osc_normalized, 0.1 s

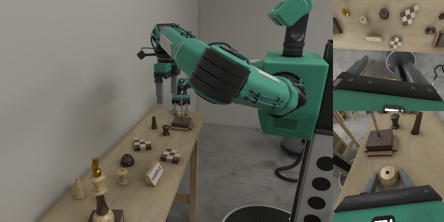R 595 -178 21, -24 75 -61, 95 31 0, 57. L 450 325 294, 0 0 -100, 0 -100 0, 110. Camera 105 1088 553, 39 -85 -36, -91 -41 -2

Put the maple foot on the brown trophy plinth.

[0.000, 0.001, 0.061, 0.000, 0.000, 0.000, 0.14, 0.000, 0.000, 0.000, 0.000, 0.000, 0.000, -1.00]
